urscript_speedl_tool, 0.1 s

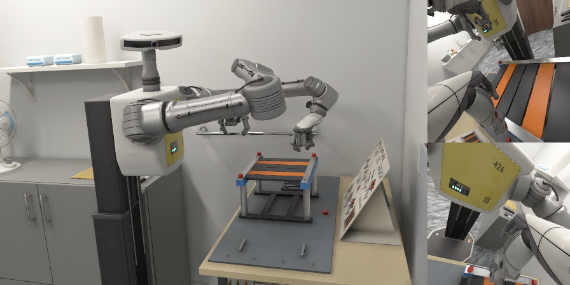R 54 335 1555, 0 100 0, -84 0 55, 39, tips 13 13 128, 16 89 130, 7 47 80, -11 43 71. L 324 440 1638, -1 100 1, 83 1 56, 17, tips 16 -27 122, 17 -74 123, 7 -47 80, -11 -44 71. Base. Camera 687, -1 23 97, 100 6 0

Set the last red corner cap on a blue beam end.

speedl(in_tool([0.000, 0.000, 0.000, 0.00, 0.00, 0.00]), a=5) # right
rq_move(159) # right
set_thumb([0.000, 0.000, 0.000]) # right
set_index([0.000, 0.000, 0.000]) # right
set_middle([0.000, 0.000, 0.000]) # right
set_ring([0.000, 0.000, 0.000]) # right
speedl(in_tool([-0.274, 0.033, 0.024, 0.01, -0.01, -0.14]), a=5) # left
rq_move(213) # left
set_thumb([0.000, 0.000, 0.000]) # left
set_index([0.000, 0.000, 0.000]) # left
set_middle([0.000, 0.000, 0.000]) # left
set_ring([0.000, 0.000, 0.000]) # left
set_base([0.000, 0.000, 0.00])
